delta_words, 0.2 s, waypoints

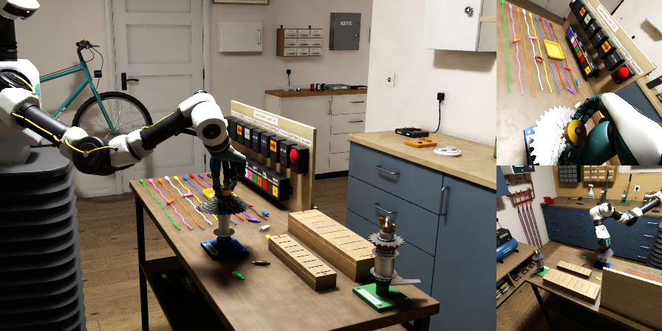R -62 405 1305, 1 100 0, 40 0 92, 46, tips 15 16 125, 24 77 125, 6 77 125, -10 40 66, -21 40 59. Base. Camera 581, 0 25 97, 100 -1 0

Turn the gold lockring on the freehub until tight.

R left 1 ccw 14 close 7t500505500i500495500m500495500r500500500l500500500 B500500500
